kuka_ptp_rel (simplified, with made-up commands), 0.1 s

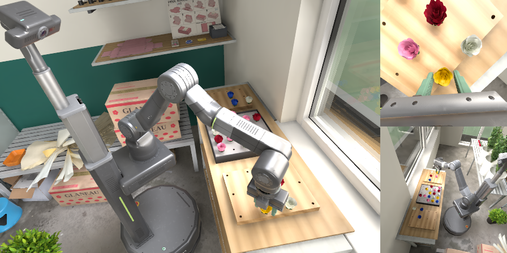R joints 73 55 51 7 74 -90, 216 -640 65, 11 3 -99, 26 -96 0, 45. Torso joints 456. Base. Camera -156 -852 751, 41 67 -62, 79 -60 -12

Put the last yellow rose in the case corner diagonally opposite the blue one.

PTP_REL {A1 0.01, A2 0.11, A3 0.12, A4 0.02, A5 -0.22, A6 -0.04}
GRIP(43.9)
